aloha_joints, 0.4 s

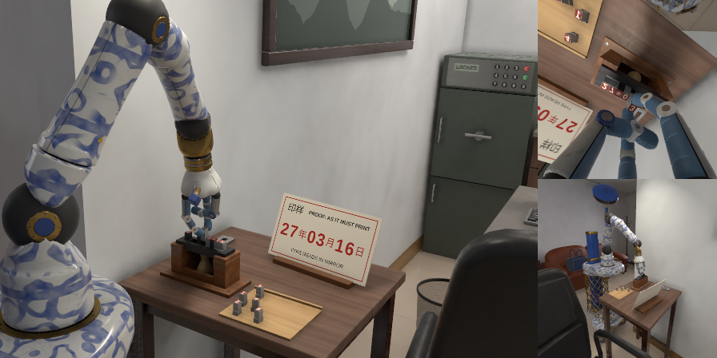R joints 40 24 42 119 -31 36 -61, 490 -35 134, 17 -3 -98, 11 99 -1, 24, tips 0 29 102, 14 8 149, -13 8 150. Torso joints 531. Base. Camera -551 -672 608, 87 41 -28, 43 -90 3
[0.692, 0.428, 0.735, 2.073, -0.537, 0.633, -1.066, 0.17, 0.000, 0.029, 0.102, 0.014, 0.008, 0.149, -0.013, 0.008, 0.150, 0.531, 0.000, 0.000, 0.000]

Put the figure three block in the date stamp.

[0.684, 0.432, 0.726, 2.082, -0.549, 0.614, -1.056, 0.06, 0.000, 0.029, 0.102, 0.010, 0.008, 0.148, -0.009, 0.008, 0.148, 0.531, 0.000, 0.000, 0.000]
